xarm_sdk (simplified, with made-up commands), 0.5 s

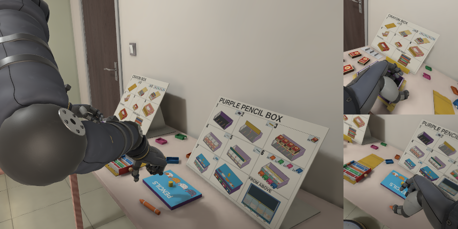R 345 -286 102, 4 32 -95, 99 -14 -1, 29, tips 15 16 125, 15 77 126, 7 44 74, -10 40 66, -21 39 59. L 519 201 136, 41 -71 -57, -87 -50 0, 46, tips 15 -16 124, 21 -77 125, 4 -77 125, -12 -78 122, -27 -80 109. Base. Camera -131 -782 506, 74 60 -29, 63 -77 0
right.set_servo_cartesian([345.3, -285.7, 101.6, -179.6, -19.0, 81.8])
right.set_gripper_position(255)
right.move_thumb(14.8, 16.4, 124.6)
right.move_index(15.3, 76.8, 125.9)
right.move_middle(6.7, 43.6, 73.9)
right.move_ring(-9.9, 39.9, 65.8)
right.move_little(-21.1, 39.4, 59.2)
left.set_servo_cartesian([519.1, 200.7, 136.0, 179.7, -55.2, -59.8])
left.set_gripper_position(407)
left.move_thumb(15.2, -16.3, 124.3)
left.move_index(21.0, -77.2, 125.2)
left.move_middle(4.1, -77.4, 124.9)
left.move_ring(-12.4, -77.8, 121.7)
left.move_little(-27.4, -80.1, 109.3)
base.move(0.0, 0.0, 0.0)

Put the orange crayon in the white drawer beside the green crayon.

right.set_servo_cartesian([338.3, -307.7, 64.1, -180.0, -15.0, 85.5])
right.set_gripper_position(254)
right.move_thumb(14.9, 16.3, 124.6)
right.move_index(15.3, 76.9, 125.8)
right.move_middle(6.6, 43.5, 73.9)
right.move_ring(-10.0, 40.6, 65.0)
right.move_little(-21.5, 39.9, 58.9)
left.set_servo_cartesian([519.4, 200.9, 135.6, 179.7, -55.2, -59.7])
left.set_gripper_position(405)
left.move_thumb(15.4, -16.2, 124.3)
left.move_index(21.0, -77.0, 125.6)
left.move_middle(4.1, -77.8, 125.3)
left.move_ring(-12.5, -77.5, 121.7)
left.move_little(-27.4, -79.9, 109.3)
base.move(0.2, 0.0, 0.0)
